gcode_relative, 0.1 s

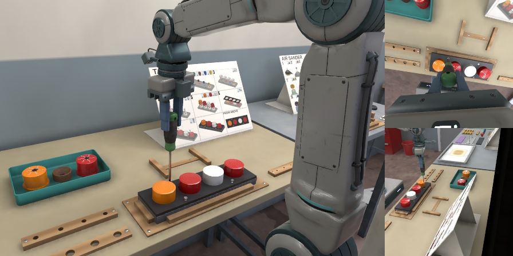R 447 35 1074, 1 -2 -100, 28 -96 2, 31. Base. Camera -117 388 1351, 74 -55 -40, -57 -82 6

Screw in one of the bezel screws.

G91 G1 X0.3 Y-0.6 Z0.0 A0.1 B0.0 C-12.6 S21.4
